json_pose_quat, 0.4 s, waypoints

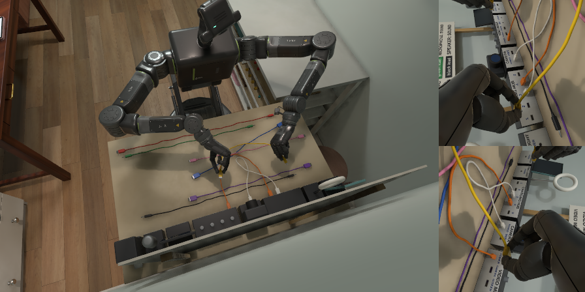R 610 -81 100, 74 -21 -64, 28 96 2, 2, tips 15 35 124, 15 61 126, 6 45 63, -10 43 56, -22 41 51. L 627 195 100, 75 15 -65, -23 97 -4, 0, tips 14 -37 124, 19 -57 126, 7 -45 63, -10 -43 56, -22 -42 51. Base. Camera 896 -228 997, -39 18 -90, 30 95 6
{"right": {"position": [0.610, -0.081, 0.100], "rotation": [0.423, 0.133, 0.895, -0.054], "gripper": 0.002, "thumb": [0.015, 0.035, 0.124], "index": [0.015, 0.061, 0.126], "middle": [0.006, 0.045, 0.063], "ring": [-0.010, 0.043, 0.056], "little": [-0.022, 0.041, 0.051]}, "left": {"position": [0.627, 0.195, 0.100], "rotation": [0.420, -0.112, 0.900, 0.032], "gripper": 0.000, "thumb": [0.014, -0.037, 0.124], "index": [0.019, -0.057, 0.126], "middle": [0.007, -0.045, 0.063], "ring": [-0.010, -0.043, 0.056], "little": [-0.022, -0.042, 0.051]}, "base": [0.000, 0.000, 0.000]}

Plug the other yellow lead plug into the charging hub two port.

{"right": {"position": [0.642, -0.013, 0.095], "rotation": [0.428, 0.069, 0.901, -0.020], "gripper": 0.000, "thumb": [0.017, 0.053, 0.117], "index": [0.018, 0.041, 0.118], "middle": [0.006, 0.045, 0.064], "ring": [-0.010, 0.043, 0.055]}, "left": {"position": [0.662, 0.228, 0.089], "rotation": [0.422, -0.047, 0.905, 0.000], "gripper": 0.001, "thumb": [0.020, -0.047, 0.121], "index": [0.018, -0.044, 0.122], "ring": [-0.010, -0.043, 0.057]}}
